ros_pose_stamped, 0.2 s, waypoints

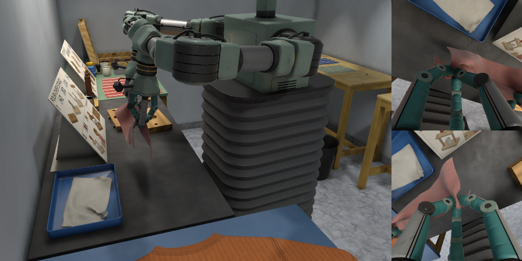R 440 -139 212, 19 0 -98, -91 -37 -17, 4, tips 0 -8 147, 10 6 146, -8 4 147. L 463 24 213, 19 -4 -98, 77 -62 17, 3, tips 0 1 146, 11 -8 147, -12 -8 144. Base. Camera 653 942 607, -34 -84 -42, -92 38 -1
right_pose: {position: {x: 0.4396, y: -0.1387, z: 0.2124}, orientation: {x: -0.825, y: 0.558, z: -0.078, w: 0.051}}
right_gripper: {position: 0.0037}
right_thumb: {thumb_x: 0.0000, thumb_y: -0.0084, thumb_z: 0.1470}
right_index: {index_x: 0.0103, index_y: 0.0060, index_z: 0.1464}
right_middle: {middle_x: -0.0082, middle_y: 0.0045, middle_z: 0.1475}
left_pose: {position: {x: 0.4626, y: 0.0244, z: 0.2131}, orientation: {x: 0.896, y: 0.433, z: 0.075, w: 0.060}}
left_gripper: {position: 0.0033}
left_thumb: {thumb_x: 0.0000, thumb_y: 0.0010, thumb_z: 0.1461}
left_index: {index_x: 0.0107, index_y: -0.0084, index_z: 0.1470}
left_middle: {middle_x: -0.0121, middle_y: -0.0078, middle_z: 0.1444}
base: {forward: 0.0000, left: 0.0000, turn_left: 0.000}

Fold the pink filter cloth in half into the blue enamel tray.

right_pose: {position: {x: 0.4933, y: -0.1048, z: 0.2184}, orientation: {x: -0.823, y: 0.551, z: -0.120, w: 0.074}}
right_gripper: {position: 0.0000}
right_thumb: {thumb_x: 0.0000, thumb_y: 0.0049, thumb_z: 0.1395}
right_index: {index_x: -0.0057, index_y: -0.0027, index_z: 0.1366}
right_middle: {middle_x: 0.0099, middle_y: -0.0056, middle_z: 0.1359}
left_pose: {position: {x: 0.5149, y: 0.0585, z: 0.2180}, orientation: {x: 0.888, y: 0.438, z: 0.112, w: 0.082}}
left_gripper: {position: 0.0000}
left_thumb: {thumb_x: 0.0000, thumb_y: -0.0106, thumb_z: 0.1392}
left_index: {index_x: -0.0056, index_y: 0.0034, index_z: 0.1365}
left_middle: {middle_x: -0.0025, middle_y: -0.0016, middle_z: 0.1385}
